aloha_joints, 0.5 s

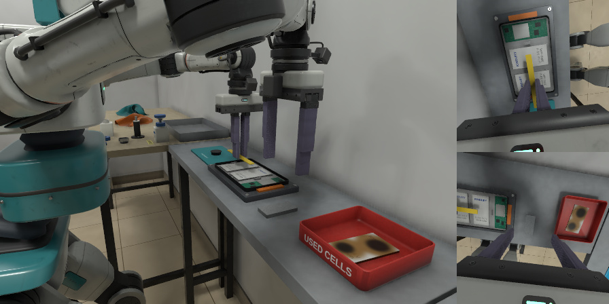R joints 112 51 -99 100 -75 96 -133, 459 -261 938, 0 0 -100, 2 -100 0, 98. L joints 99 8 -93 77 -81 90 -20, 483 -8 881, 0 0 -100, -100 -2 0, 13. Torso joints 261. Base. Camera 160 -687 1100, 37 89 -28, 92 -39 0
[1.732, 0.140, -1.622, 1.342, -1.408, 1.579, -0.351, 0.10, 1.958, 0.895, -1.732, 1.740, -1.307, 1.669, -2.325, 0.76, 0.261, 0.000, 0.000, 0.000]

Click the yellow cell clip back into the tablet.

[1.700, 0.051, -1.638, 1.265, -1.432, 1.546, -0.341, 0.00, 1.967, 0.949, -1.729, 1.745, -1.317, 1.700, -2.362, 0.79, 0.261, 0.000, 0.000, 0.000]
